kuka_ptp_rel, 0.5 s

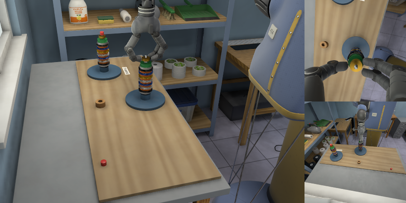R joints 132 31 -125 125 -61 22 -18, 616 -132 198, 0 1 -100, -96 -29 0, 34, tips 0 -29 159, 15 27 160, -15 28 160. Torso joints 626. Base. Camera 732 974 668, -11 -85 -51, -99 12 2

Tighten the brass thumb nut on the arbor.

PTP_REL {A1 2.08, A2 -1.07, A3 -2.75, A4 0.39, A5 2.87, A6 0.42, A7 -52.27}
GRIP(34.6)
SET_torso({t1 -1.0})
